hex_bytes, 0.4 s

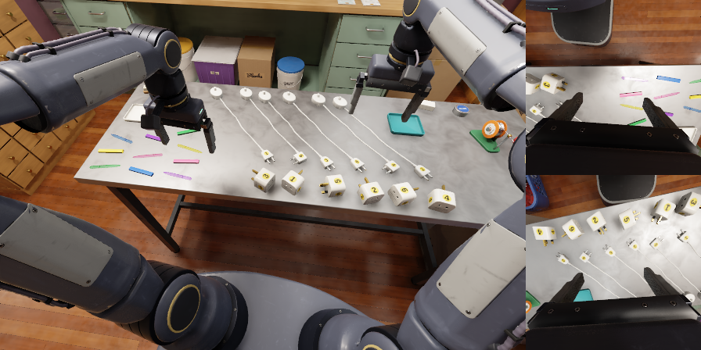R 270 373 441, 0 100 0, -97 0 23, 110. L -179 427 392, 0 100 0, -97 0 23, 110. Camera 576, 0 82 57, 100 0 0

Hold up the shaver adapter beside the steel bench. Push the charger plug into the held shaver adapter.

83584F8377D684883B5D17C47B482082B8357AC5D1
